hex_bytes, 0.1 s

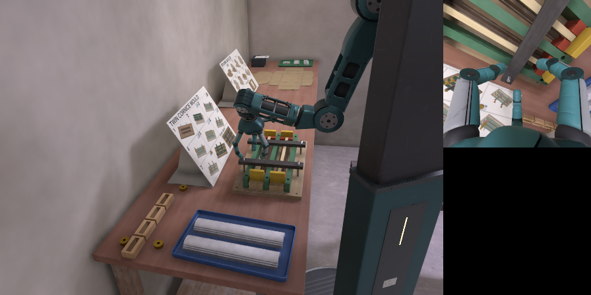R 73 589 1044, 2 100 0, -27 1 -96, 66, tips 0 -31 152, 40 23 152, -41 23 152. Base. Camera 701, -4 47 88, 100 8 0

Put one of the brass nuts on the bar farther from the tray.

81A7B8802800800800A728008008007C07DA8008407DA800800800800
